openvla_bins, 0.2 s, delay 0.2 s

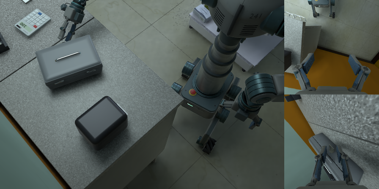R -348 -257 1393, -42 89 17, 57 12 81, 30. L 308 78 1015, -2 43 90, 86 47 -21, 96. Base. Camera 1199, 2 -43 -90

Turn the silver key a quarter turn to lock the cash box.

126 135 128 128 128 128 79 128 128 128 128 128 128 255 128 128 128
